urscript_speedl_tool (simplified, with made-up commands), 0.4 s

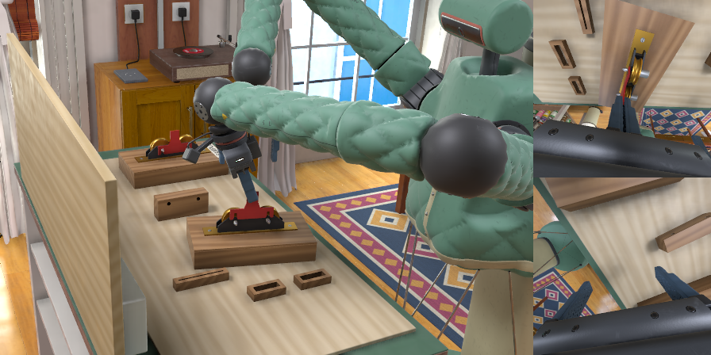R -14 614 1475, 0 100 2, -98 0 -21, 110. L -3 602 1252, 33 94 8, -21 0 98, 1. Camera 740, 2 41 91, 100 -5 0

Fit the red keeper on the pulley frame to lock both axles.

right: speedl(in_tool([0.000, 0.000, 0.000, 0.00, 0.00, 0.00]), a=5)
right: rq_move(0)
left: speedl(in_tool([0.010, 0.000, 0.028, 0.00, 0.00, 0.00]), a=5)
left: rq_move(255)
